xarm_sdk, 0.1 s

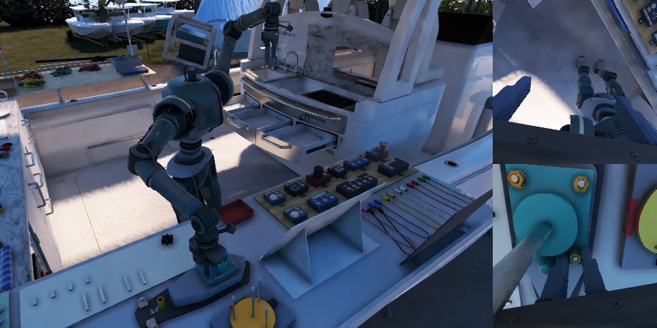R 374 -658 91, 0 0 -100, 93 -37 0, 18. L 312 276 536, 0 0 -100, 0 -100 0, 110. Base. Camera 689 -1257 865, -27 82 -51, 95 31 0
right.set_servo_cartesian([374.3, -657.7, 90.8, 179.9, 0.1, 68.3])
right.set_gripper_position(141)
left.set_servo_cartesian([311.8, 275.9, 535.6, 180.0, 0.0, 0.0])
left.set_gripper_position(850)
base.move(0.0, 0.0, 0.0)

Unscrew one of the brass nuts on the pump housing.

right.set_servo_cartesian([374.3, -657.8, 90.7, 179.9, 0.1, 64.3])
right.set_gripper_position(72)
left.set_servo_cartesian([311.9, 275.9, 535.6, 180.0, 0.0, 0.0])
base.move(-0.2, -0.1, 0.0)
